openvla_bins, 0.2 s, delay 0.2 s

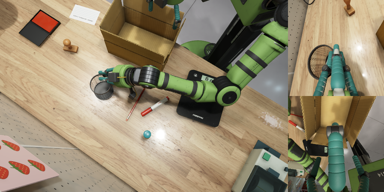R 78 -270 708, -1 25 97, -32 -92 24, 102. L -162 -80 856, -78 -8 62, 29 -92 25, 15. Camera 897, 1 -25 -97

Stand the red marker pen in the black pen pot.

128 128 128 128 128 128 255 128 128 128 128 128 128 107
